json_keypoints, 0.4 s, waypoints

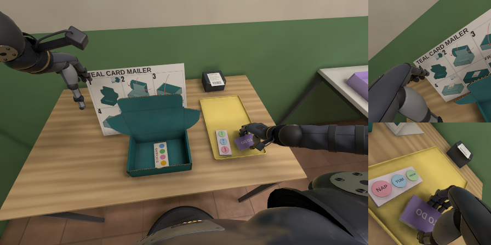R 374 -383 812, 0 -1 -100, 99 14 0, 53, tips 16 13 124, 21 81 125, 4 82 125, -12 82 122, -28 78 109. L 508 174 1125, 0 0 -100, -100 0 0, 96, tips 15 12 123, 21 -106 124, 4 -106 125, -13 -107 122, -28 -104 102. Base. Head -15 54. Camera 122 -19 1411, 57 -15 -81, -25 -97 0
{"right": {"points": [374.3, -382.4, 932.0, 338.2, -388.3, 811.9, 410.7, -377.8, 812.0], "thumb": [15.6, 13.1, 124.3], "index": [21.3, 81.3, 125.1], "middle": [4.3, 81.6, 125.0], "ring": [-12.2, 81.6, 121.6], "little": [-27.7, 78.2, 109.5]}, "left": {"points": [507.7, 174.2, 1245.1, 449.5, 174.2, 1125.1, 565.5, 174.2, 1125.0], "thumb": [15.1, 12.0, 123.1], "index": [21.1, -105.7, 124.2], "middle": [4.0, -106.2, 125.3], "ring": [-12.5, -106.9, 121.5], "little": [-28.1, -104.4, 102.2]}, "base": [0.0, 0.0, 0.000], "head": [-0.254, 0.936]}

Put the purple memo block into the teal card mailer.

{"right": {"points": [374.3, -382.2, 978.4, 344.8, -387.1, 858.6, 402.4, -378.2, 858.2], "thumb": [16.0, 26.8, 122.6], "index": [21.0, 72.4, 124.4], "middle": [4.6, 76.3, 124.2], "ring": [-12.6, 80.0, 121.8], "little": [-27.7, 77.8, 109.5]}, "left": {"points": [507.0, 174.6, 1245.4, 449.0, 174.6, 1125.4, 565.0, 174.6, 1125.4]}, "base": [-0.3, 0.0, -0.001]}
